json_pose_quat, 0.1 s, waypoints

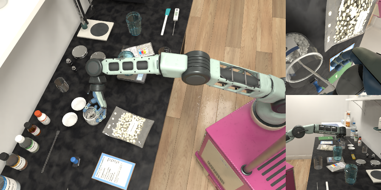R 632 732 868, -22 89 -39, -77 -41 -50, 57, tips 13 5 105, 20 75 105, 5 75 105, -8 34 55, -18 32 50. Camera 83 685 1815, 47 -18 -87, -50 -86 -9
{"arm": {"position": [0.632, 0.732, 0.868], "rotation": [0.448, -0.775, 0.308, 0.322], "gripper": 0.057, "thumb": [0.013, 0.005, 0.105], "index": [0.020, 0.075, 0.105], "middle": [0.005, 0.075, 0.105], "ring": [-0.008, 0.034, 0.055], "little": [-0.018, 0.032, 0.050]}}

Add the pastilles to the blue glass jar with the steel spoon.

{"arm": {"rotation": [0.448, -0.775, 0.311, 0.319], "gripper": 0.045, "thumb": [0.013, 0.014, 0.105], "index": [0.020, 0.069, 0.105], "middle": [0.005, 0.067, 0.105], "little": [-0.017, 0.032, 0.050]}}
